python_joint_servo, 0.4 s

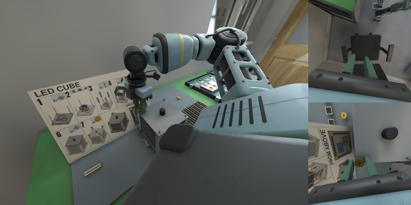R joints -14 118 53 121 109 -84 -29, 422 -314 976, 0 0 -100, -99 17 0, 33. L joints 151 78 -85 122 116 -116 126, 346 381 1084, 0 0 -100, -97 25 0, 26. Torso joints 363. Base. Head -55 38. Camera 178 -71 1277, 45 -65 -62, -82 -57 0
right.servo_j([-0.247, 2.054, 0.917, 2.119, 1.902, -1.462, -0.509])
right.gripper.move(0.033)
left.servo_j([2.642, 1.370, -1.481, 2.135, 2.029, -2.020, 2.194])
left.gripper.move(0.026)
torso.move(0.363)
base.move(0.000, 0.000, 0.000)
head.move(-0.966, 0.666)

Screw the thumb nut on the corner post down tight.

right.servo_j([-0.306, 2.032, 0.994, 2.120, 1.880, -1.497, -1.479])
left.servo_j([2.643, 1.368, -1.480, 2.134, 2.031, -2.021, 2.195])
